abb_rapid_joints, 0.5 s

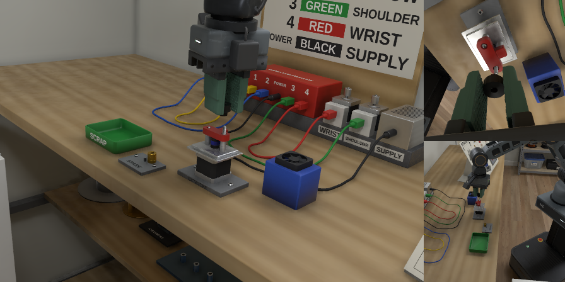R joints 15 33 79 1 66 -56, 572 -139 1007, 2 1 -100, 65 -76 1, 20. Torso joints 486. Camera -60 -227 1193, 92 15 -36, 18 -98 7
MoveAbsJ [15.5,33.4,79.3,0.9,66.4,-56.2], vmax, fine, tool0;
g_MoveTo 20.4;
Set_torso [485.8];

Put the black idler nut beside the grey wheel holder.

MoveAbsJ [8.8,39.9,68.1,0.9,71.3,-16.3], vmax, fine, tool0;
g_MoveTo 0.0;
